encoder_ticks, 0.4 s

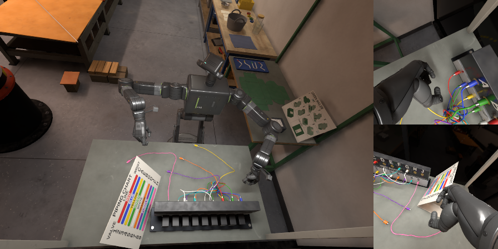R joints 112 95 -85 121 93 -72 45, 374 -372 1163, 7 36 -93, 98 -17 0, 15, tips 17 26 106, 17 68 108, 7 43 74, -10 40 66, -22 39 60. L joints 79 46 -72 87 69 -88 138, 576 249 1011, 32 -55 -77, -4 -82 57, 15, tips 17 -26 106, 17 -68 108, 6 -43 74, -10 -40 66, -21 -39 60. Torso joints 336. Base. Camera 865 -300 2057, -56 14 -81, 3 99 15
3326,3132,1081,3430,3112,1226,2565,15,17,26,106,17,68,108,7,43,74,-10,40,66,-22,39,60,2946,2569,1230,3042,2830,1045,3619,15,17,-26,106,17,-68,108,6,-43,74,-10,-40,66,-21,-39,60,336,0,0,2048

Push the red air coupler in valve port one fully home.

3326,3131,1081,3429,3112,1226,2565,15,17,26,106,17,69,108,7,44,73,-10,41,66,-21,39,60,2879,2491,1250,2805,2849,1178,3502,15,17,-25,106,17,-67,108,6,-43,74,-10,-41,66,-22,-39,60,336,0,0,2048
